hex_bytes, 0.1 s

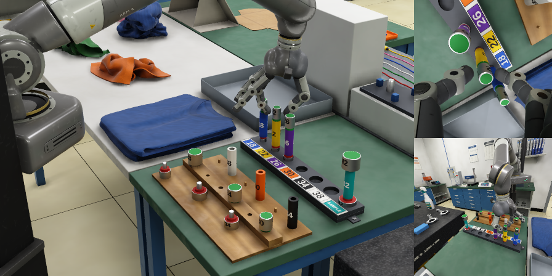R 175 733 1565, -11 99 1, -99 -11 11, 31, tips 0 -26 175, 30 109 169, 0 28 178, -30 109 168. Base. Camera 879, -1 46 89, 100 2 0

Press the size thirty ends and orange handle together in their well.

80080F781800800800BBB8007E57FC80080080080081D7F48008347D9800800800
